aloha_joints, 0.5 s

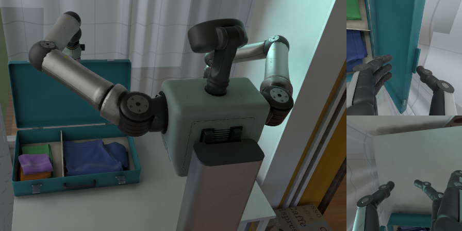R joints 105 31 -127 96 -67 1 -28, 565 -258 279, 8 -18 -98, -100 -1 -8, 43, tips 0 -31 145, 23 100 131, 0 30 147, -23 101 130. L joints 111 51 -110 79 -59 -2 -61, 743 392 474, 55 -1 -83, 83 1 55, 54, tips 0 37 145, 23 -35 147, 0 -35 147, -23 -35 147. Torso joints 920. Base. Camera -788 445 1320, 75 -29 -59, -26 -96 13
[1.938, 0.893, -1.918, 1.373, -1.029, -0.031, -1.071, 0.43, 0.000, 0.037, 0.145, 0.023, -0.035, 0.147, 0.000, -0.035, 0.147, -0.023, -0.035, 0.147, 1.833, 0.548, -2.210, 1.678, -1.173, 0.010, -0.484, 0.34, 0.000, -0.031, 0.145, 0.023, 0.100, 0.131, 0.000, 0.030, 0.147, -0.023, 0.101, 0.130, 0.920, 0.000, 0.000, 0.000]

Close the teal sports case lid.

[1.880, 0.794, -1.926, 1.196, -0.993, 0.023, -1.117, 0.45, 0.000, 0.038, 0.145, 0.023, -0.035, 0.147, 0.000, -0.036, 0.147, -0.023, -0.036, 0.147, 1.834, 0.549, -2.210, 1.680, -1.174, 0.009, -0.483, 0.35, 0.000, -0.032, 0.145, 0.023, 0.103, 0.129, 0.000, 0.030, 0.147, -0.023, 0.102, 0.130, 0.920, 0.000, 0.000, 0.000]
